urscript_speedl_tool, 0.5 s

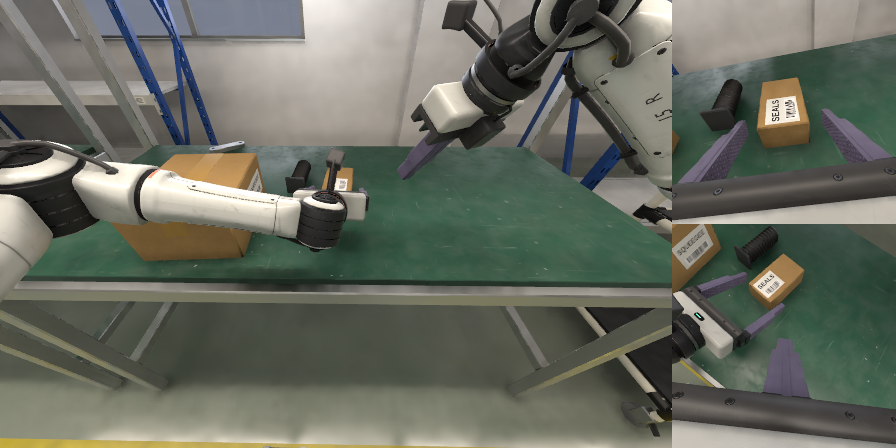R 130 200 372, -25 85 47, 88 0 48, 0. L 1 310 466, 9 41 91, 100 0 -10, 110. Camera 358, 0 67 75, 100 0 0

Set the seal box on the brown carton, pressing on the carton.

speedl(in_tool([0.000, 0.000, 0.000, 0.00, 0.00, 0.00]), a=5) # right
rq_move(255) # right
speedl(in_tool([-0.010, -0.001, 0.019, 0.00, 0.00, 0.00]), a=5) # left
rq_move(116) # left
